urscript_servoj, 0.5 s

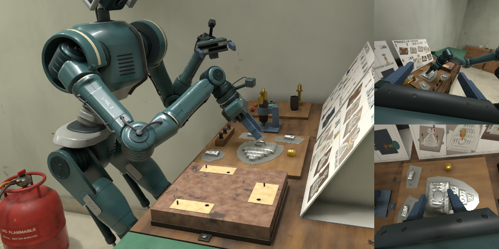R joints 48 16 -56 104 -158 91 48, 532 -23 69, 60 12 -79, 20 -98 0, 52. L joints -2 31 39 137 -69 77 -37, 338 229 278, 49 -87 -7, -87 -48 -12, 110. Torso joints 317. Base. Camera 757 -1074 448, -38 87 -31, 93 37 -7
servoj([0.8438, 0.2718, -0.9690, 1.8073, -2.7600, 1.5908, 0.8437]) # right
rq_move(134) # right
servoj([-0.0427, 0.5411, 0.6742, 2.3945, -1.2090, 1.3353, -0.6442]) # left
rq_move(0) # left
set_torso([0.317])
set_base([0.000, 0.000, 0.0000])

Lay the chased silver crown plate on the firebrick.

servoj([0.8920, 0.3084, -1.0826, 1.7314, -2.7158, 1.4736, 0.9080]) # right
servoj([-0.0450, 0.5385, 0.6741, 2.3940, -1.2093, 1.3362, -0.6477]) # left
set_torso([0.318])
